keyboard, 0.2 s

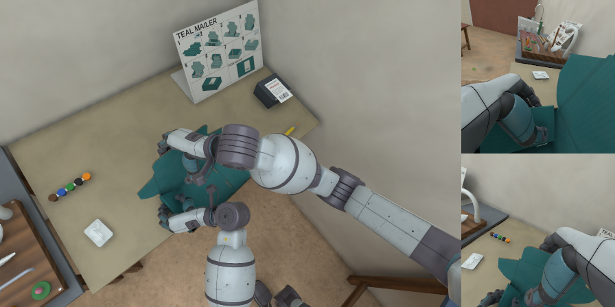R -40 677 260, -18 97 -17, -68 0 73, 81, tips 21 7 153, 30 108 155, 6 109 154. L -61 892 196, -43 70 58, 73 -11 68, 37, tips 22 -24 153, 30 -81 154, 6 -82 155. Base. Camera 950, 15 90 41, 99 -16 0

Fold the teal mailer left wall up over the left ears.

R> d14 r3 s15 L> x3
